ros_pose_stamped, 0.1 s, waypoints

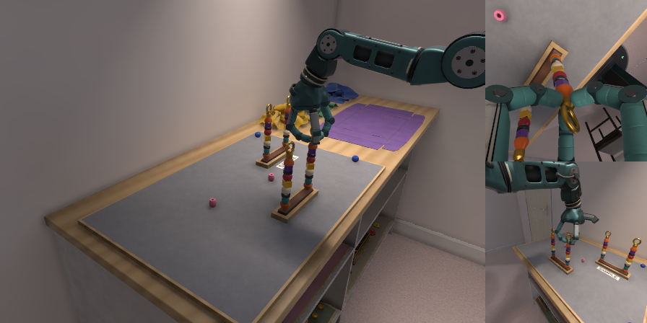R 588 -22 168, -20 -3 -98, -97 -11 20, 11, tips 0 -14 135, 12 7 135, -12 7 135. Base. Camera 259 738 510, 52 -73 -44, -81 -59 2
pose: {position: {x: 0.5881, y: -0.0223, z: 0.1677}, orientation: {x: 0.740, y: -0.664, z: -0.067, w: 0.077}}
gripper: {position: 0.0110}
thumb: {thumb_x: 0.0000, thumb_y: -0.0135, thumb_z: 0.1349}
index: {index_x: 0.0122, index_y: 0.0071, index_z: 0.1354}
middle: {middle_x: -0.0119, middle_y: 0.0068, middle_z: 0.1354}
base: {forward: 0.0000, left: 0.0000, turn_left: 0.000}

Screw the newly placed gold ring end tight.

pose: {position: {x: 0.5873, y: -0.0228, z: 0.1682}, orientation: {x: 0.745, y: -0.659, z: -0.067, w: 0.079}}
gripper: {position: 0.0000}
thumb: {thumb_x: 0.0000, thumb_y: -0.0125, thumb_z: 0.1339}
index: {index_x: 0.0093, index_y: 0.0051, index_z: 0.1334}
middle: {middle_x: -0.0088, middle_y: 0.0058, middle_z: 0.1334}
base: {forward: 0.0001, left: 0.0000, turn_left: 0.000}
